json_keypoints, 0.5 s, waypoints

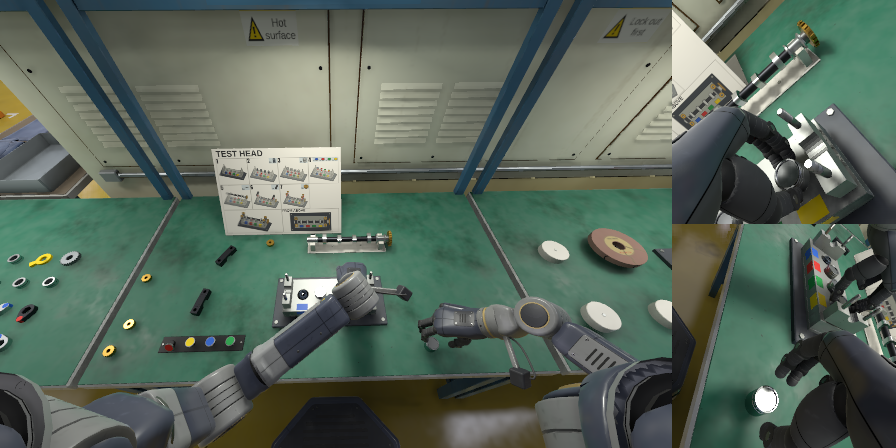R 292 -262 59, 0 0 -100, 34 94 0, 46, tips 15 16 124, 23 77 125, 6 77 125, -10 41 66, -22 40 59. L 422 -64 69, -1 1 -100, -100 8 1, 23, tips 14 -28 124, 22 -66 125, 7 -66 125, -10 -43 56, -22 -41 51. Base. Camera 110 -3 710, 66 -1 -75, -2 -100 0
{"right": {"points": [291.7, -261.9, 178.9, 280.7, -292.4, 58.8, 303.4, -230.6, 59.0], "thumb": [14.7, 16.2, 124.4], "index": [23.2, 77.3, 125.1], "middle": [6.1, 76.9, 125.0], "ring": [-9.9, 40.6, 65.7], "little": [-21.7, 39.5, 59.1]}, "left": {"points": [423.2, -65.1, 189.4, 400.7, -62.7, 69.6, 443.5, -66.0, 69.2], "thumb": [14.3, -28.1, 123.9], "index": [22.4, -66.4, 125.1], "middle": [7.0, -65.5, 124.8], "ring": [-10.0, -43.0, 55.6], "little": [-21.8, -41.5, 50.5]}, "base": [0.0, 0.0, 0.000]}

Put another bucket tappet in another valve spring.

{"right": {"points": [291.1, -260.6, 173.1, 280.1, -291.1, 53.0, 302.7, -229.4, 53.2], "thumb": [14.8, 16.3, 124.4], "little": [-21.3, 39.6, 58.6]}, "left": {"points": [422.1, -65.9, 185.8, 407.2, -64.2, 65.9, 435.0, -66.3, 65.7], "thumb": [17.3, -49.2, 117.8], "index": [21.4, -54.3, 122.1], "middle": [6.1, -56.7, 121.8], "ring": [-10.2, -42.8, 55.6], "little": [-21.5, -41.5, 50.6]}, "base": [0.1, -0.1, 0.000]}
